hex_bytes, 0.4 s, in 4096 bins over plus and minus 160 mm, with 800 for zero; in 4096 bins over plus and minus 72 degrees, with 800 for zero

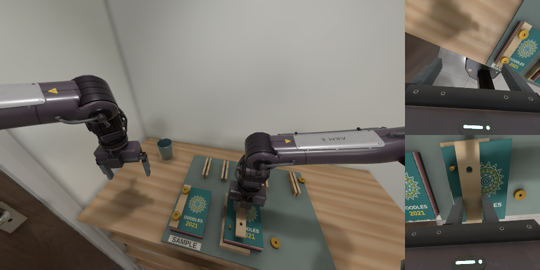R 142 527 267, 0 100 0, 97 0 -23, 31. L -243 396 314, 0 100 0, 99 0 11, 110. Base. Camera 659, 0 60 80, 100 0 0

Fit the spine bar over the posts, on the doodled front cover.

7ED7DC8437FC8017F4C657FE8067FE800800800000800800800
